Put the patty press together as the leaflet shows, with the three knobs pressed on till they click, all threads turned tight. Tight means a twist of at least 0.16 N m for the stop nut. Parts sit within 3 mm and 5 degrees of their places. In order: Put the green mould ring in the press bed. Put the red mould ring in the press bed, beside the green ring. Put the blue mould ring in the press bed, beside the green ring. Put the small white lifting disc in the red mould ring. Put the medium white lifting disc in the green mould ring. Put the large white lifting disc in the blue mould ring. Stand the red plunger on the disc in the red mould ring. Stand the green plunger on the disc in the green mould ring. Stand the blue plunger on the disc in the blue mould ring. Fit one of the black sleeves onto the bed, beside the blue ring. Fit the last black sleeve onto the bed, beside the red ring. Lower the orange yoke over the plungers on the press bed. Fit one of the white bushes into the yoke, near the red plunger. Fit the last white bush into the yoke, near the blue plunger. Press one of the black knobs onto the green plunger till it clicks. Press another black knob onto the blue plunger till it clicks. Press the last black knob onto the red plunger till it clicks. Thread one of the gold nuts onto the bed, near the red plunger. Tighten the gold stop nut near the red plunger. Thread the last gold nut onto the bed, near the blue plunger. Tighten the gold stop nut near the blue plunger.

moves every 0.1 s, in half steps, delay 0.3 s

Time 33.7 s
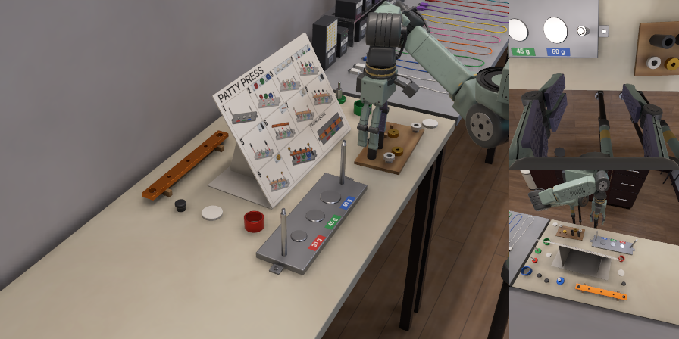C534 R564680552500600499552501585068e591648631

R518518605e629498528
R515520606e620504518
R511522607e610502508
R509522606e595510504
R508524604e584508498
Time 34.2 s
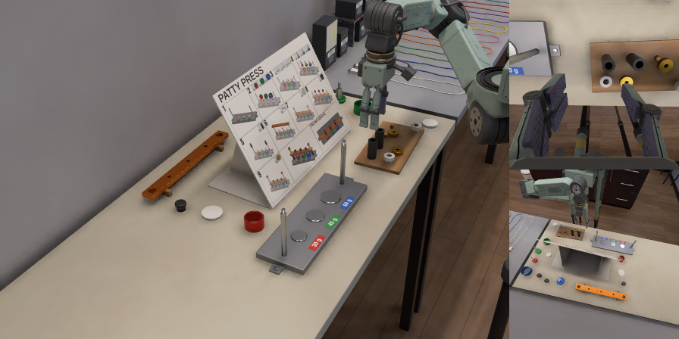C534 R569684580500600499552501586069e624650644

R505526605e572510496
R502528606e566498489
R502528606e552504492
R502528606
R501528603e529512496
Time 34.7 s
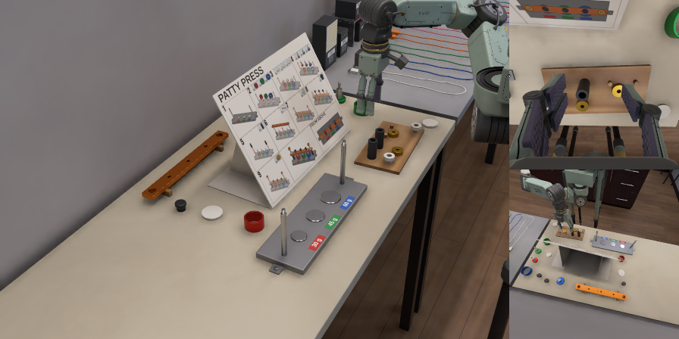C534 R571691608500600499552501586069e649652645

R500530601e524498492
R502532597e519504496
R501536588
R499538564
R498534533
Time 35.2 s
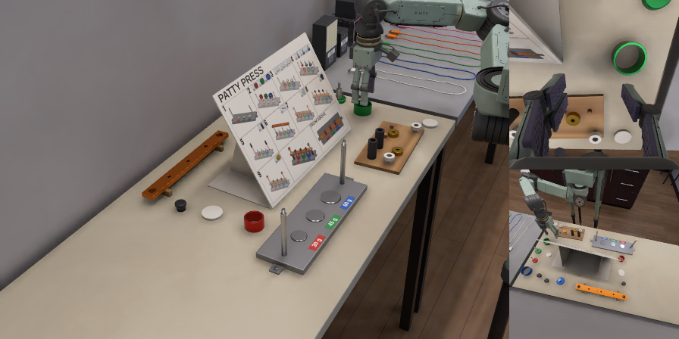C534 R572699636500600499552501585069e660654643

R498518512
hold
R498500499
hold
hold
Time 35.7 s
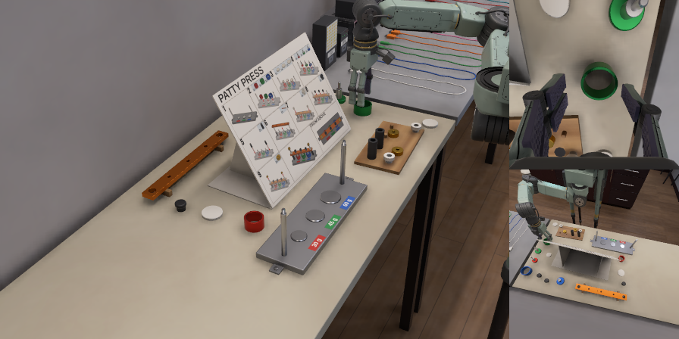C534 R572706648500600499552500586069e661659644

hold
R505514504
R510526508
R508530507
R503526503500500500491
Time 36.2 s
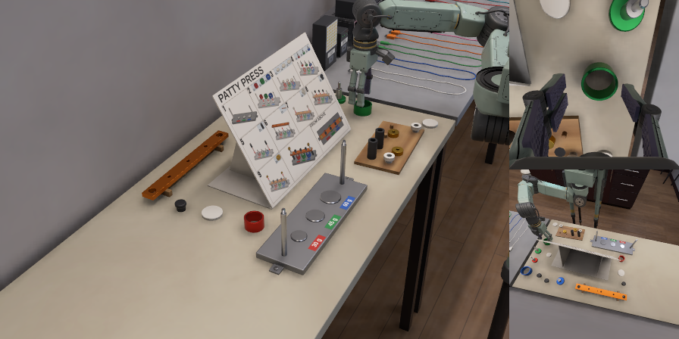C534 R572706648500600500552500585069e661659644

R500524500
R500522500
R500514500
hold
hold
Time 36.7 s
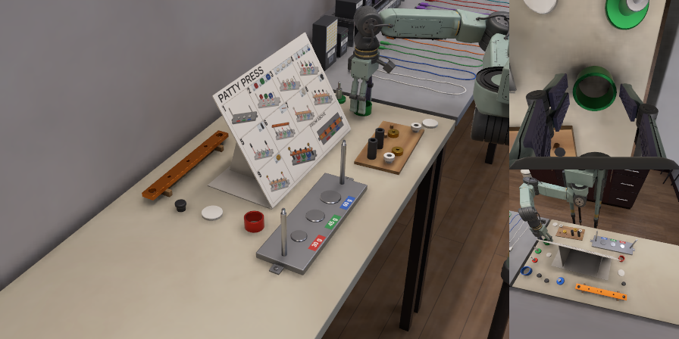C534 R573714649500600500552500585061e663663645

R500500500500500500488
hold
hold
hold
hold
hold
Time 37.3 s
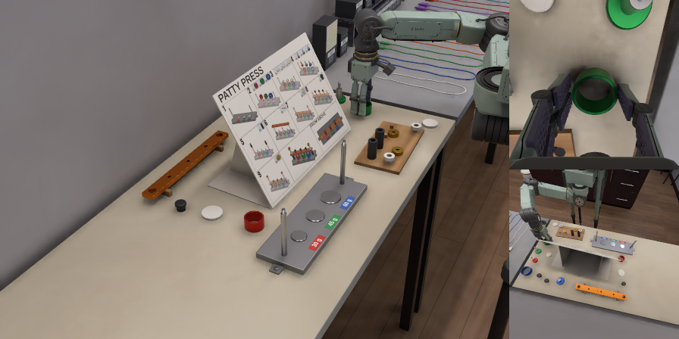C534 R573715649500600500552500585055e663664645

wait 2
R500478500
R500454496
R492430482502500501500
R480418462
R469426437
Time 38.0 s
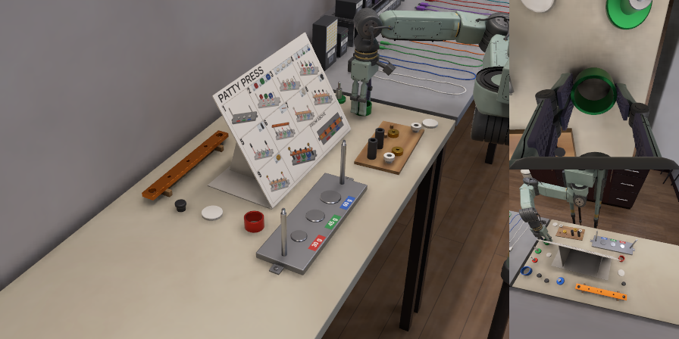C534 R573713649500600500552500585051e663663645

R459450416
R454474403e447462499
R451490398
R451496398
R449498397
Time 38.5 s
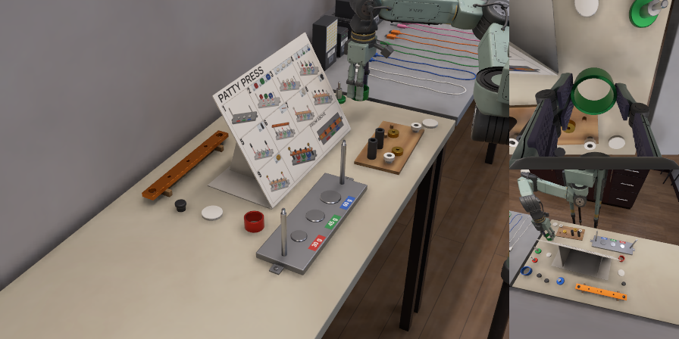C534 R569697639500600501552500585051e656652644

R451500400
R451500398e408500499
R451498398e403504495
R452500400e405496485
R452498396e396508482
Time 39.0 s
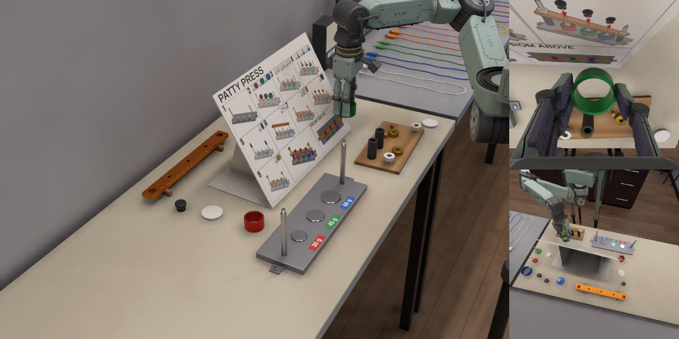C534 R554694609500600501552499585051e637645643

R454498397e396508475
R456500397
R456498396e402498458
R459498394e399512455
R462500393e407504445
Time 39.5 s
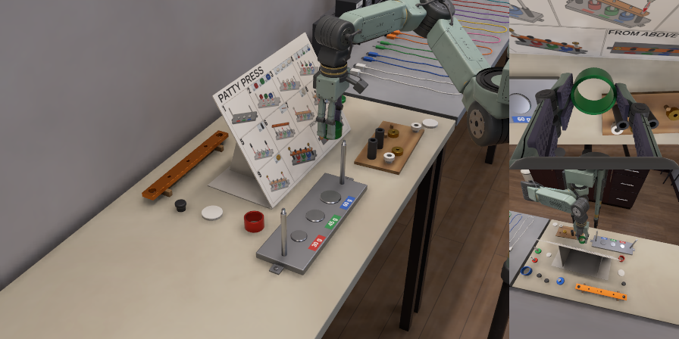C534 R542694582500600501552499585051e610646639

R466500393
R472498389
R479500391e419514433
R488506392e424522435
R492524398
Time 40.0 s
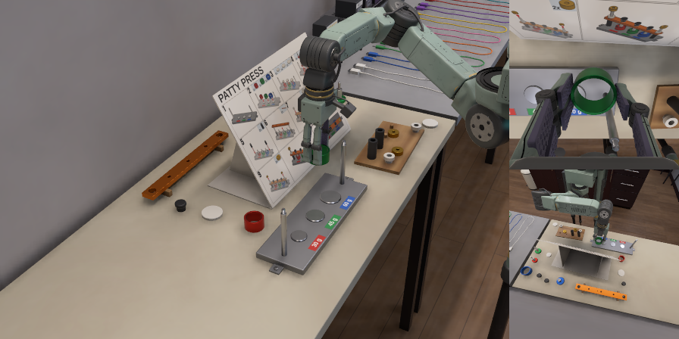C534 R531694553500600501552499585051e585645624

R495538412
R498544448
R498542482
R499528497
hold
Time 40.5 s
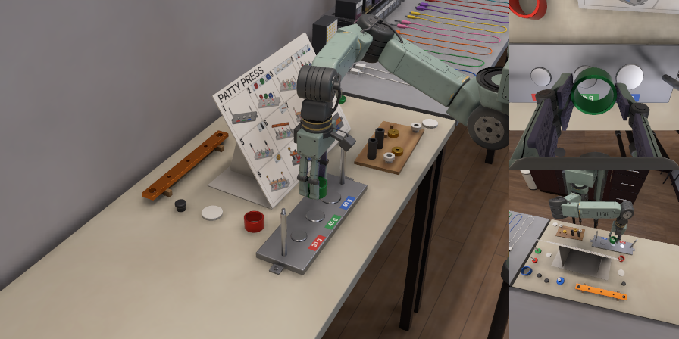C534 R528697528500600501552499585051e566647606

hold
hold
R500516504
R500532504
R499534502
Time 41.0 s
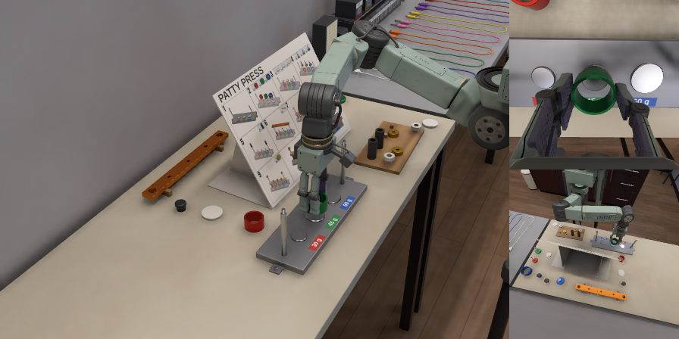C534 R527704523500600500552500585051e565650605

R500524500
R500514500
hold
hold
R500500500500502500510
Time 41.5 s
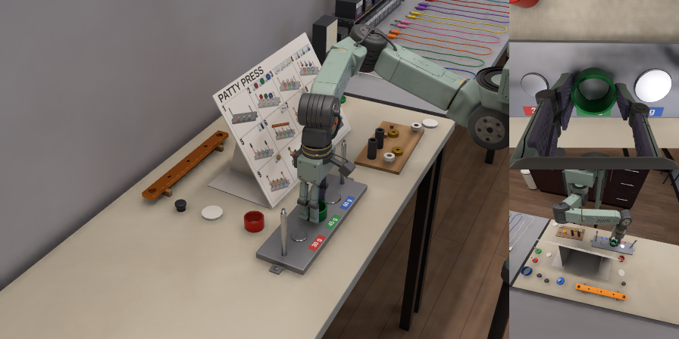C534 R527711524500600500552500585051e564652606

R500500500500502500508
hold
hold
R500496500
R500478500
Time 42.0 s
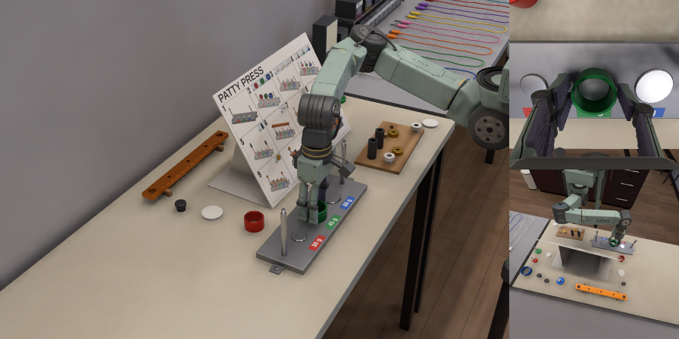C534 R527711524500600500553500585059e564653606

R494460500
R463454496
R427460494500500500503
R404478493
R394494492
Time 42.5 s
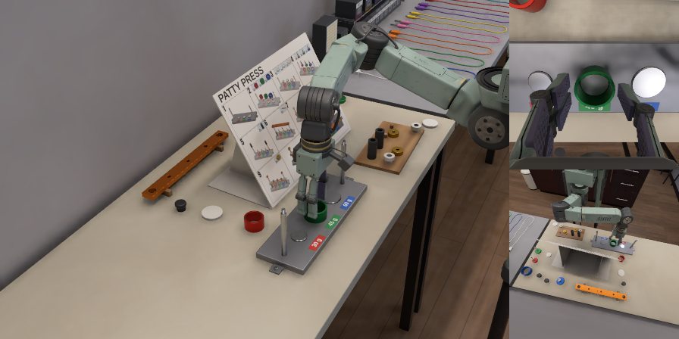C534 R526705524500600500553500585059e564651606

R394508492500500500500
R402516493
R431524495
R462526498
R485518499
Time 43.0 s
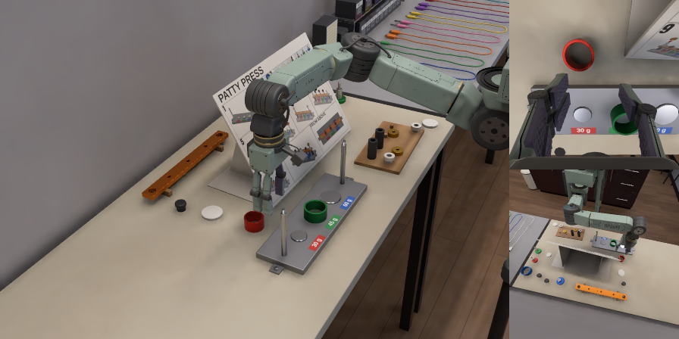C534 R500702522501600500553500585062e557652593

hold
R500502500
hold
R499502502
R499512502
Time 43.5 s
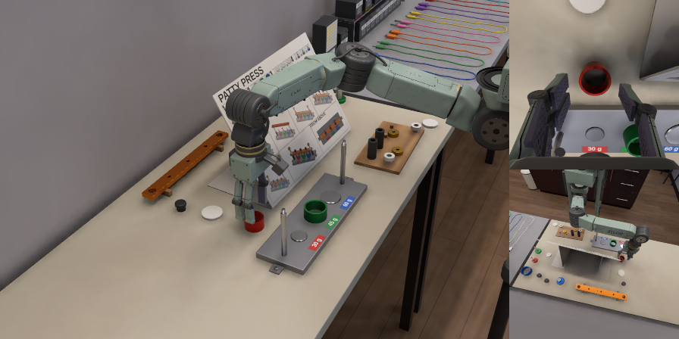C534 R493706521500600500553500585062e554656587

R499526504
R499534504
R499534502500500500490
R500528500
R500518500
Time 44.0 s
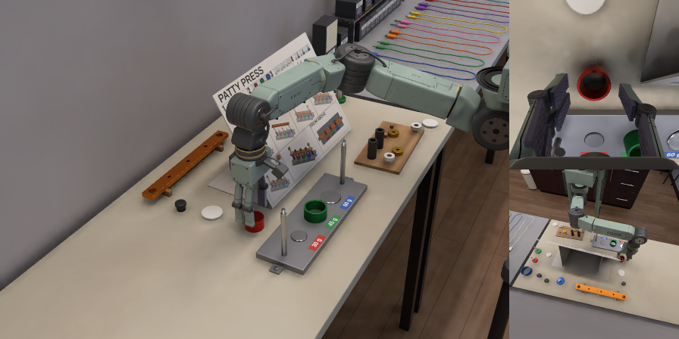C534 R493710522500600500553500585062e554657587

R500510500
hold
hold
R500498500500500500489
hold
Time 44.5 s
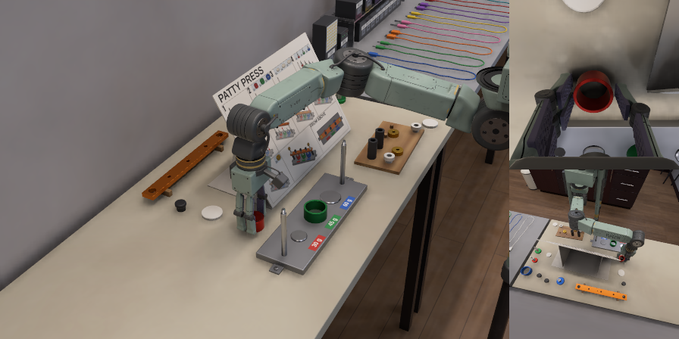C534 R493715522500600500553500585052e553660588

hold
hold
hold
hold
R501484498500500500496
R506464496
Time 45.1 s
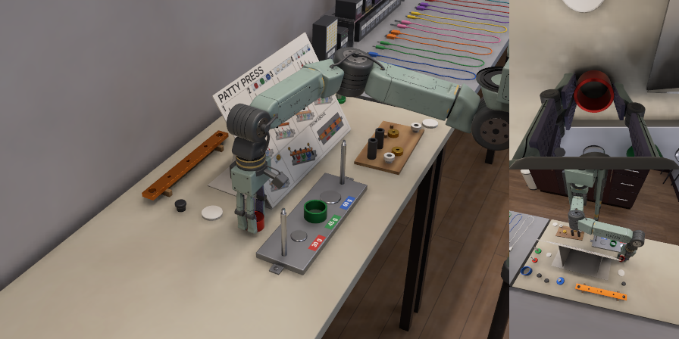C534 R493715522500600500553500585044e553660588

R525448486
R545442472
R565452458
R578466453
R581482452
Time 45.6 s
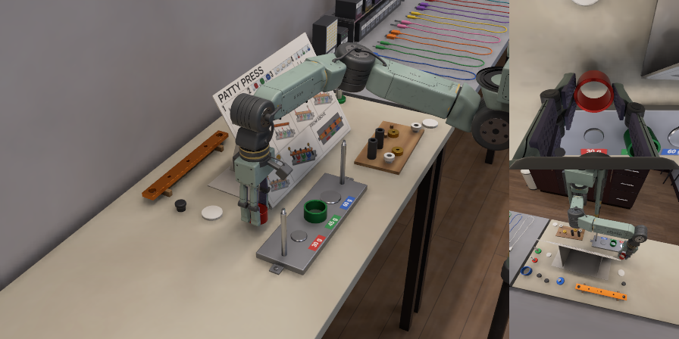C534 R496707519500600500553500585044e554656588

R572494457
R550512470
R522524487
R506520496
R500508500500498500500
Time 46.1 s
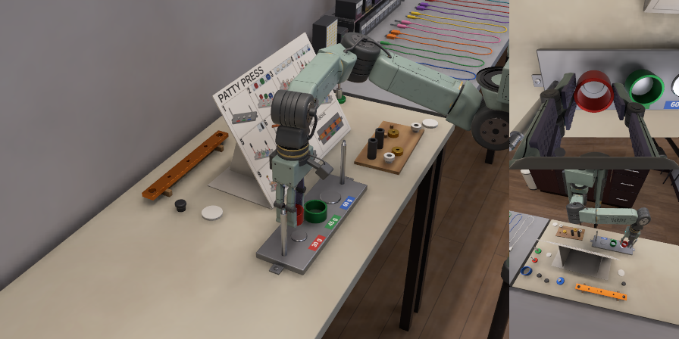C534 R515701508499600500553500585044e556650588

R500500500
hold
R500502500
R500518500
R500532500
R500534500
